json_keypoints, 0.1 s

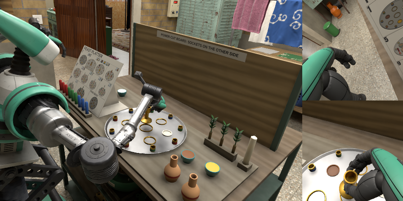R 543 -256 121, -3 53 -85, 100 6 0, 22, tips 15 29 124, 24 66 125, 5 66 125, -10 43 56, -22 42 51. L 410 456 203, -1 0 -100, -98 -17 1, 67, tips 15 -6 125, 24 -88 126, 6 -88 125, -10 -40 66, -22 -39 60. Base. Camera -71 -927 620, 61 65 -45, 75 -66 7
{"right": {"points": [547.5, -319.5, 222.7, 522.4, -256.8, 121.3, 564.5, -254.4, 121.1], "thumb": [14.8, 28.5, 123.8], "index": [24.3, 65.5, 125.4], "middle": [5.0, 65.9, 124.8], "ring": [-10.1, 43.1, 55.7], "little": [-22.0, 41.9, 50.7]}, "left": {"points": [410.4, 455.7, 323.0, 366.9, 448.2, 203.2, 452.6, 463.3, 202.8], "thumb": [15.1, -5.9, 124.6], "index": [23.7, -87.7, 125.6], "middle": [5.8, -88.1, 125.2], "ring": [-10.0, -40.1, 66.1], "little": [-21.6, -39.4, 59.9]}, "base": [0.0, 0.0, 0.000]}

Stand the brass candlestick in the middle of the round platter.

{"right": {"points": [542.5, -325.1, 202.9, 525.0, -262.0, 101.4, 552.7, -260.7, 101.2], "thumb": [17.7, 61.5, 109.8], "index": [20.9, 47.9, 119.0], "middle": [5.0, 49.7, 117.5], "ring": [-10.4, 42.5, 56.0], "little": [-21.4, 41.5, 51.0]}, "left": {"points": [410.5, 455.7, 322.8, 366.9, 448.4, 203.1, 452.8, 463.4, 202.6], "thumb": [15.2, -6.4, 124.5], "index": [23.3, -88.2, 125.6], "middle": [5.9, -88.3, 125.3], "ring": [-10.1, -39.5, 66.1], "little": [-21.5, -39.4, 60.0]}, "base": [0.0, -0.1, 0.000]}
